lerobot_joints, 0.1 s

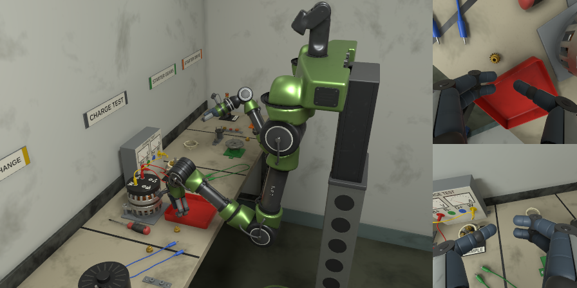R joints 27 9 132 57 -95 77, 581 -326 258, 83 -9 -54, -10 -99 0, 24, tips 0 -21 129, 12 21 131, -12 20 131. L joints -1 1 124 23 -91 150, 484 174 71, 0 0 -100, 79 -62 0, 25, tips 0 22 130, 12 -20 130, -12 -21 131. Torso joints 619. Base. Camera -107 1237 964, 33 -83 -44, -93 -36 -2
{"right_j1.pos": 27.2, "right_j2.pos": 9.5, "right_j3.pos": 131.7, "right_j4.pos": 56.6, "right_j5.pos": -95.5, "right_j6.pos": 77.2, "right_grip.pos": 19, "right_thumb_x.pos": 0.0, "right_thumb_y.pos": -21.1, "right_thumb_z.pos": 129.3, "right_index_x.pos": 11.5, "right_index_y.pos": 20.8, "right_index_z.pos": 130.7, "right_middle_x.pos": -11.5, "right_middle_y.pos": 20.0, "right_middle_z.pos": 131.1, "left_j1.pos": -0.6, "left_j2.pos": 1.1, "left_j3.pos": 124.3, "left_j4.pos": 23.2, "left_j5.pos": -91.5, "left_j6.pos": 150.2, "left_grip.pos": 20, "left_thumb_x.pos": 0.0, "left_thumb_y.pos": 21.6, "left_thumb_z.pos": 129.6, "left_index_x.pos": 11.5, "left_index_y.pos": -20.3, "left_index_z.pos": 130.5, "left_middle_x.pos": -11.5, "left_middle_y.pos": -20.9, "left_middle_z.pos": 131.0, "t1.pos": 618.9, "forward.pos": 0.0, "left.pos": 0.0, "turn_left.pos": 0.0}

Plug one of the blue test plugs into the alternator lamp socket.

{"right_j1.pos": 27.4, "right_j2.pos": 9.5, "right_j3.pos": 131.6, "right_j4.pos": 56.8, "right_j5.pos": -95.5, "right_j6.pos": 77.1, "right_grip.pos": 20, "right_thumb_x.pos": 0.0, "right_thumb_y.pos": -20.6, "right_thumb_z.pos": 129.2, "right_index_x.pos": 11.5, "right_index_y.pos": 21.0, "right_index_z.pos": 130.6, "right_middle_x.pos": -11.5, "right_middle_y.pos": 20.1, "right_middle_z.pos": 131.0, "left_j1.pos": -0.8, "left_j2.pos": 1.2, "left_j3.pos": 124.3, "left_j4.pos": 23.0, "left_j5.pos": -91.5, "left_j6.pos": 150.4, "left_grip.pos": 20, "left_thumb_x.pos": 0.0, "left_thumb_y.pos": 21.6, "left_thumb_z.pos": 129.7, "left_index_x.pos": 11.5, "left_index_y.pos": -20.4, "left_index_z.pos": 130.4, "left_middle_x.pos": -11.5, "left_middle_y.pos": -20.9, "left_middle_z.pos": 131.3, "t1.pos": 618.9, "forward.pos": -5.2, "left.pos": 47.8, "turn_left.pos": -0.1}
